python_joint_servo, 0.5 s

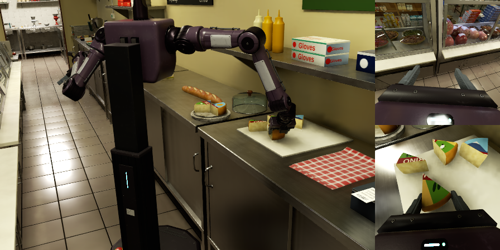R joints 38 96 -119 76 37 37 -102, 273 -587 46, 62 35 -70, 49 -87 0, 68. L joints -38 18 62 130 -39 -109 -70, 114 627 252, -43 70 -57, 85 52 0, 89. Torso joints 898. Base. Camera -1421 -1027 688, 83 46 -33, 47 -88 -5
right.servo_j([0.669, 1.675, -2.082, 1.331, 0.652, 0.654, -1.781])
right.gripper.move(0.068)
left.servo_j([-0.660, 0.308, 1.076, 2.263, -0.673, -1.905, -1.215])
left.gripper.move(0.089)
torso.move(0.898)
base.move(0.000, 0.000, 0.000)

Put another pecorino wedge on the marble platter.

right.servo_j([0.685, 1.870, -1.924, 1.519, 0.412, 0.700, -1.909])
right.gripper.move(0.060)
left.servo_j([-0.661, 0.309, 1.075, 2.259, -0.674, -1.903, -1.213])
